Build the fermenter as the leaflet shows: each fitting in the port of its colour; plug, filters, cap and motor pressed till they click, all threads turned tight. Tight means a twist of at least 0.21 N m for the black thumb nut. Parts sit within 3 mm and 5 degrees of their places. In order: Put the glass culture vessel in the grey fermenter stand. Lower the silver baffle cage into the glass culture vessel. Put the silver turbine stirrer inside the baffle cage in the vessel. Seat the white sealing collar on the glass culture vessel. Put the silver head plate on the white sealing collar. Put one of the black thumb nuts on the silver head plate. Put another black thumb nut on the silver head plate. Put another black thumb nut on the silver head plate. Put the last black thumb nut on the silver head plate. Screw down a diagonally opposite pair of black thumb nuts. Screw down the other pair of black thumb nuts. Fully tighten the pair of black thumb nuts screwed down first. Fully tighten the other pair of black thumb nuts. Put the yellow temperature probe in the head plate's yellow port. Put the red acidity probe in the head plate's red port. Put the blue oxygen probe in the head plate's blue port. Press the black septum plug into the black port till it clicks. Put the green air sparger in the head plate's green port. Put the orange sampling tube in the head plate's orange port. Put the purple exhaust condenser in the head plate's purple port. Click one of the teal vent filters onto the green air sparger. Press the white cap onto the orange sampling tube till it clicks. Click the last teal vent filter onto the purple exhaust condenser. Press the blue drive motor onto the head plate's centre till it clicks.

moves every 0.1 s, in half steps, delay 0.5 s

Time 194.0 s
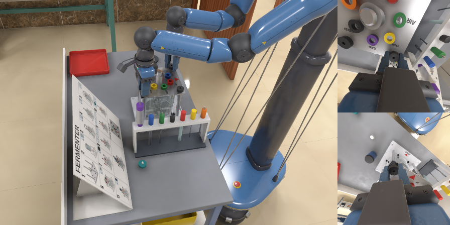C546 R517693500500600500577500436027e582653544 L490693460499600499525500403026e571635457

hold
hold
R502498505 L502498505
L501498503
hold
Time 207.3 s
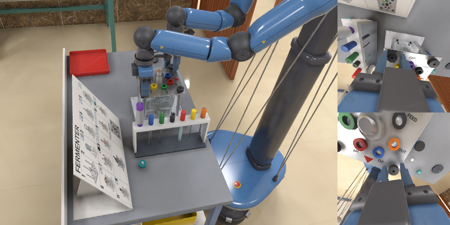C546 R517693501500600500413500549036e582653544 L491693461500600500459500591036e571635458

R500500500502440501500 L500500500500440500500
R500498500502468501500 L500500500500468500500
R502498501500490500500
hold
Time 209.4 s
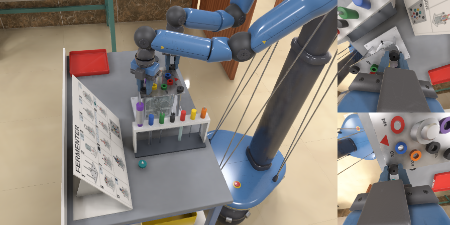C546 R517694501500600500400500500027e582653544 L492693461501600500420501560027e571635457

R498500499500608500500 L490500507502608501500
R498500499500606500500 L491500509501608503500
R497500501500606500500 L492500512501608503500
R497500501500608500500 L494500513502608501500
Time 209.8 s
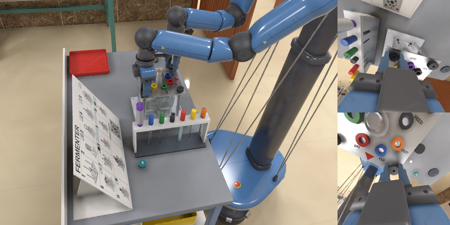C546 R518694501500600500430500572027e582653544 L492693460501600499487501599027e571635457

R497500501500610500500 L496500514502608501500
R497498501500608500500 L495498515502608501500
R498498504500608500500 L497498516503608499500
R498498504500610500500 L499498517504608500500
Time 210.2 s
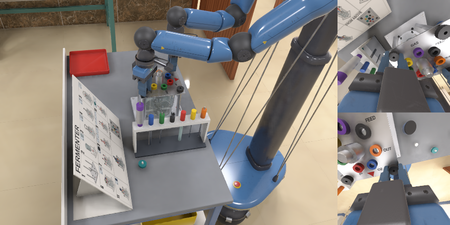C546 R518694501500600500503500600027e582653544 L492693460501600499563501578026e571635457

R498498504500608500500 L500498515504608500500
R498498504500606500500 L502498516503608499500
R500498504500608500500 L502498516503608499500
R500498504500610500500 L503498517503608499500
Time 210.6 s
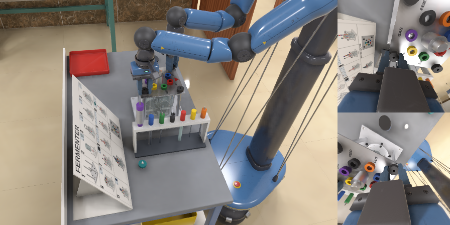C546 R518694500500600500567500574027e582653544 L491693459500600498598500518026e571635457

R500498504500604500500 L504498515503602499500
R500500504499586502500 L504498515503586499500
R500500504499562502500 L505498513501562498500
R500500504500534500500 L505498513501534498500
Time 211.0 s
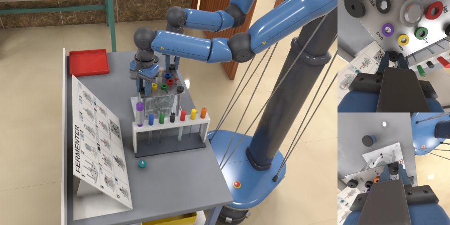C546 R517694500501600500600499502028e582653544 L491693460499600499581500441026e571635457

hold
hold
L501498503500500500500
hold
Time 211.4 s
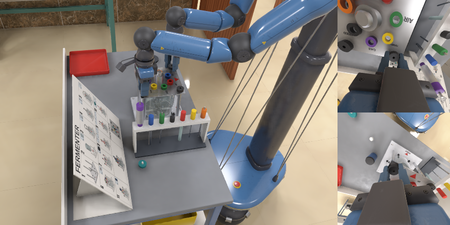C546 R517694500500600500578500437028e582653544 L490693460499600499525500403026e571635457

hold
hold
hold
L501498503
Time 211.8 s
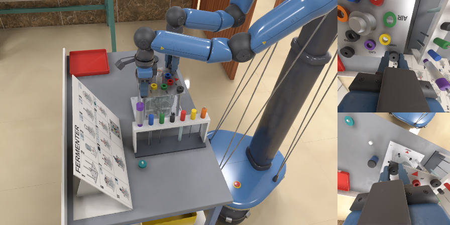C546 R517694500501600500571500430027e582653544 L490693460499600499516500401026e571635457

hold
hold
hold
R503498503502498501512 L500498500500500500512
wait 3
R501500503
L502500501
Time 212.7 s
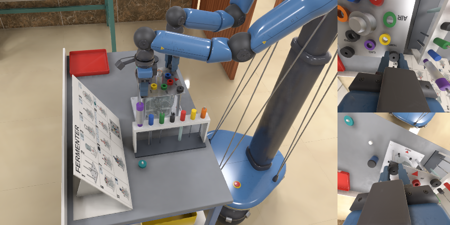C546 R517694500500600500571500430027e582653544 L490693460499600499516500401026e571635457

R500496500500492500500 L501496503501492498500
R500482500500468500500 L504484506501468498500
R495472502500442500500 L508472506501442498500
R484472506500420500500 L519474497500422500500
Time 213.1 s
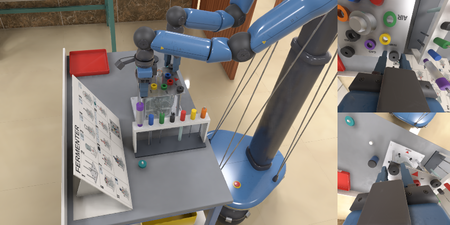C546 R517693501500600500571500430039e582653544 L490693460499600499516500401038e571635457

R471480511500406500500 L530482487500406500500
R455490513500398500500 L544492480500398500500
R443498510500394500500 L553498480500394500500
R440500502500392500500 L557500486500390500500
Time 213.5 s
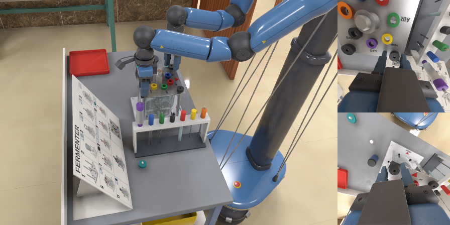C546 R517691501500600500582500443039e581652544 L491691461500600500532500405038e571635457

R440498493500390500500 L558500493501390498500
R442498487502390501500 L560500503501392498500
R445498480499390502500 L560500514500392500500
R449498471500392500500 L558500522500390500500
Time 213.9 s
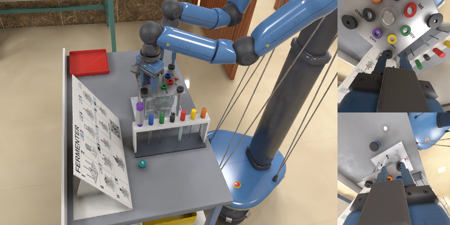C546 R509688503500600500599500513039e574650542 L499687458499600500587500451038e580641456

R455498464500392500500 L554500526501390498500
R460500458499390502500 L549500533501392498500
R466504459499394502500 L541504536500396500500
R479512469499406502500 L527516527500406500500
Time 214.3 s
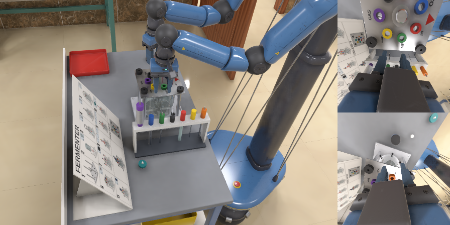C546 R496688501500600501557499582039e564644538 L512687457500600500595500532038e591648456

R490522483500420500500 L514524517501420498500
R497524492500440500500 L507526508501438498500
R501520498499460502500 L501520503500458500500
R502512501499480502500 L500510500
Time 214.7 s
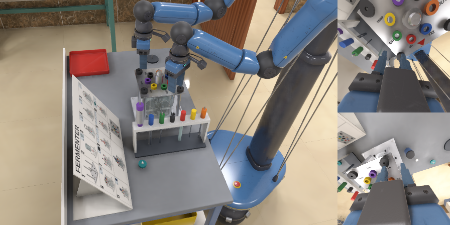C546 R487688494500600500488500599039e556639533 L522687463500600500550500587038e598651457

L500502500502496501500
hold
L500498500500500500500
R500498500500500500462 L500498500500500500462
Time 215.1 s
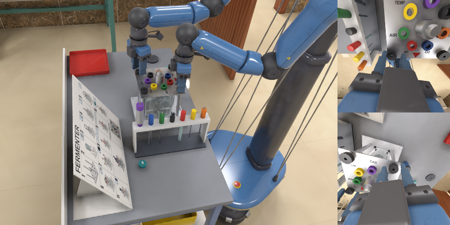C546 R484693490500600500430500572039e553635530 L526692467500600499486501599038e603652458

hold
hold
L499500506
hold
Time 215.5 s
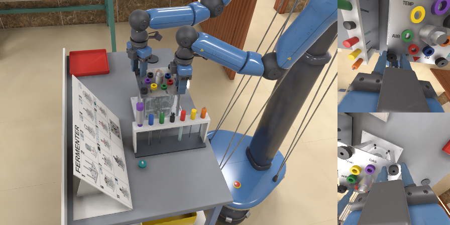C546 R484694490499600500426500568039e554636530 L526693467500600500482500598038e603652458

hold
R503500503499508497500 L498500510500508500500
R503500503498528499500 L498500510500530500500
R501500503500552500500 L498500510502554501500
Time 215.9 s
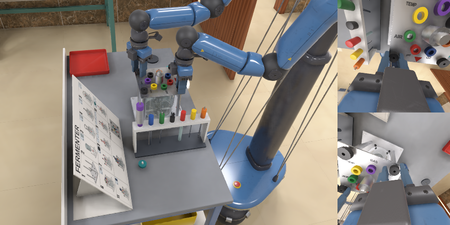C546 R484694489499600500426499568027e553635530 L526693466500600499481501598026e603652458

R501500503500580500500 L498500510502578501500
R501500503498598499500 L498500510502596501500
R501500503498602499500 L498500510502602501500
R501500503500596500500 L499500513503598499500
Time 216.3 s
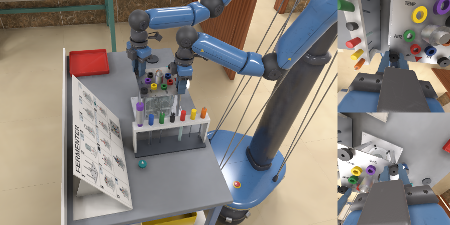C546 R484694489500600500430500571027e553635530 L526693466501600499486501599026e603652458

R499500502500580500500 L499500513503582499500
R499500502498556499500 L499500513502560501500
R499498502498528499500 L499500513502532501500
R501498503500510500500
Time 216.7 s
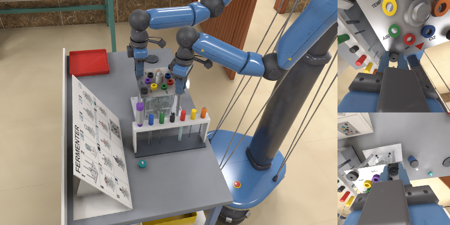C546 R484694490500600500493500600028e553635530 L526693465500600499554501584026e603652458

hold
hold
L501498503500500500500
hold
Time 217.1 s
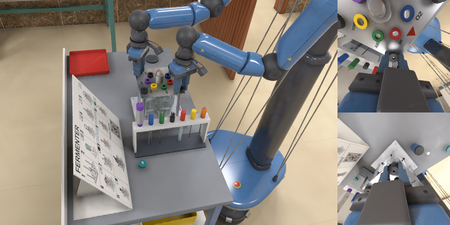C546 R484694490500600500535500594027e553635530 L526693465500600499584501554026e603652458

hold
hold
L502498501
hold
hold
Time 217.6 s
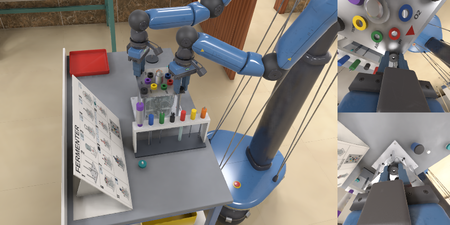C546 R484694490500600501536499593027e553635530 L526693465500600499585501553026e603652458

hold
R499498502500502500514 L502498501500500500514
hold
hold
hold
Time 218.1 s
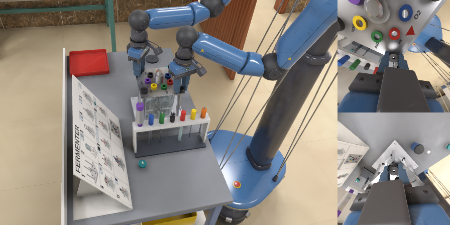C546 R484694489500600500536500593027e553635530 L526693465500600499585501553026e603652458

hold
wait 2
R502500501
hold
L500500500
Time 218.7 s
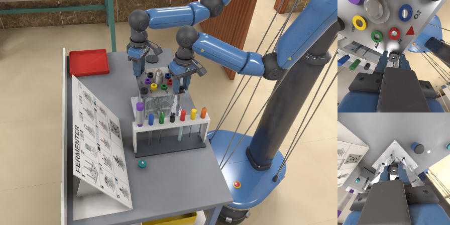C546 R484694489500600500536500593027e553635530 L526693465500600499585501553041e603652458

hold
R500500500
hold
L500500500500500500460
hold
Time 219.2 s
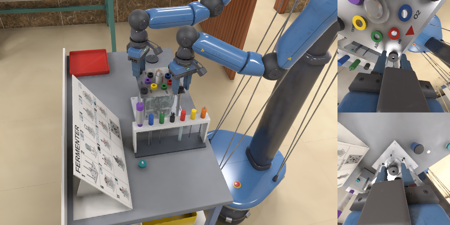C546 R484693490500600500537500593041e553635530 L526693465500600499585501553040e603652458

hold
hold
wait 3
L500498504502510501500
L500500511502522501500
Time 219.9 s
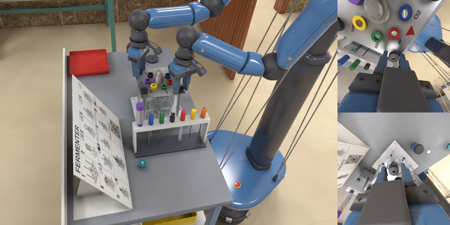C546 R484694490500600500537500593041e553635530 L526693465500600499584501553027e603652457

L499500513503528499500
L500500511503528499500
L500500511502522501500
L500500511502514501500
L500498504500496500500
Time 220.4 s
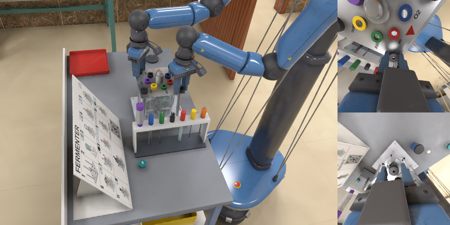C546 R484694490500600500537500593041e553635530 L526693465500600499587501549026e603652458

hold
hold
hold
hold
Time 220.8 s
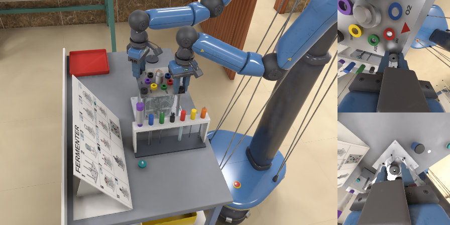C546 R484694489500600501537499593041e553635529 L526693465500600499594500534026e603652458

L501500503500500500500
hold
hold
hold
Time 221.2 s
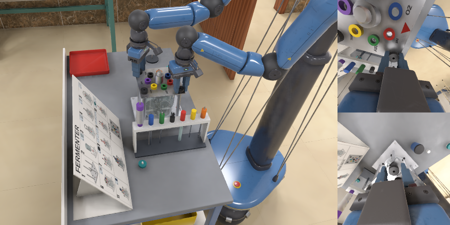C546 R484694490500600501537500593041e553635530 L526693465500600498593500537026e603652458

R500500500500500500497 L501498503500500500512
hold
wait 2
R502494501 L500496500500498500500
R504476502500494500500 L495478496501490503500
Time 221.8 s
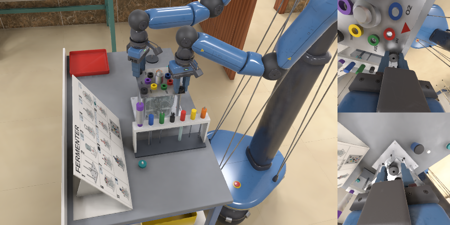C546 R484694490500600500537500593041e553635530 L526693465500600498593500537026e603652458

R507462508500488500500 L487466490502482505500
R523472532500486500500 L468476473501478503500
R544490553500484500500 L444490458500476500500
R571500558500480500500 L421496460501472498500
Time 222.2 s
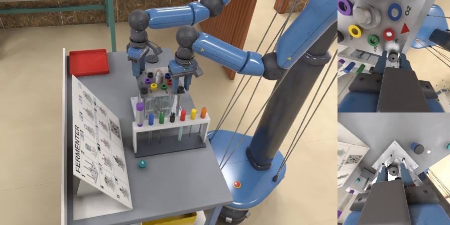C546 R484693490500600500537500593038e553635530 L526693466500600498593500537038e603652458

R587502550500478500500 L406498471501468498500
R596502530501478498500 L401500491500468500500
R597502508501478498500 L407500511500468500500
R582506493501482498500 L428504525502472501500
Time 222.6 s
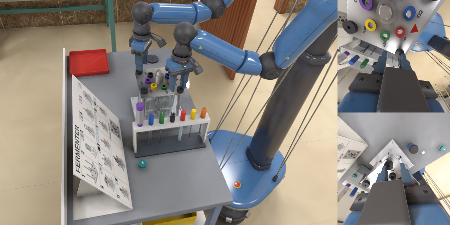C546 R488688494500600500529500596038e556638532 L521688461498600499587502549038e600651457

R559514485501486498500 L451512526502478501500
R532526488501488498500 L475524517499484502500
R511532496500492500500 L490530507499488502500
R502520501498496499500 L499520502
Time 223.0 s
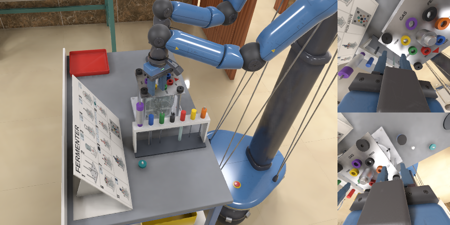C546 R507688503499600500513500599038e572649541 L500688457500600500573500568038e582643455

hold
L502500501
hold
hold
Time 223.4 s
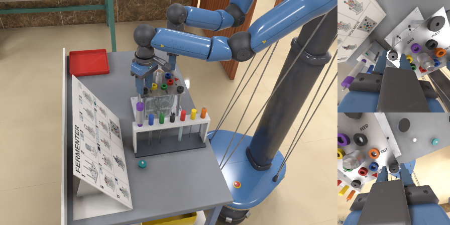C546 R517693501500600500502500600038e582653544 L491693461500600500560500580038e571634457

R500500500500500500463 L500500500500500500462
L500500500
hold
hold
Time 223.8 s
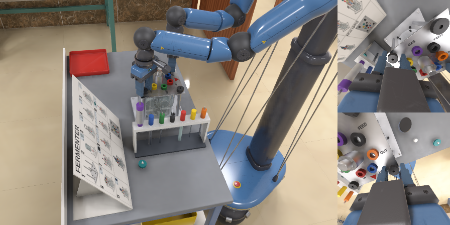C546 R517694501500600500501500600038e582653544 L491694461500600500560500580038e571635457

hold
hold
hold
R500498500500506500500 L503498503500506500500
R500498500500518500500 L503498503500518500500
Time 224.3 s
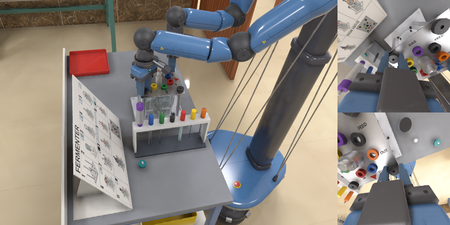C546 R517694501500600500501500600027e582653544 L491694461500600500560500580027e571635457

R502498501500526500500 L503498503500524500500
R502498501500528500500 L503498503500526500500
R502498501500522500500 L503498503500522500500
R502498501500516500500 L503498503500516500500
R502498501500510500500 L503498503500512500500
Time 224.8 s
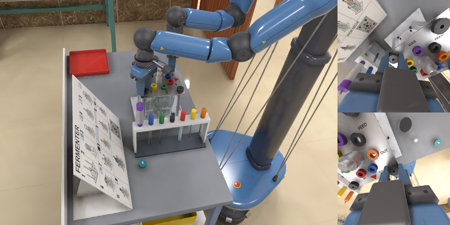C546 R517694501500600500502500600027e582653544 L491694461500600500561500579027e571635457

R502498501499508502500 L503498503500510500500
R502498501499510502500 L503498503500508500500
R502498501500510500500 L503498503500508500500
R502498501500514500500 L501498503500514500500
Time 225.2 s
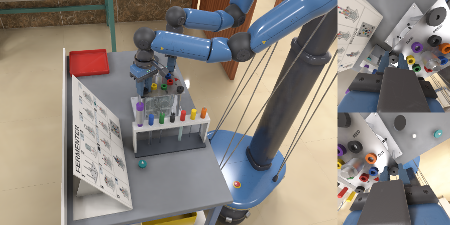C546 R517694501501600500521500598027e582653544 L491694461500600500575500566027e571635457

R500498500500520500500 L501498503500522500500
R500498500500522500500 L501498503500522500500
R500498500500516500500 L501498503500514500500
R502500501500494500500 L500498500500494500500
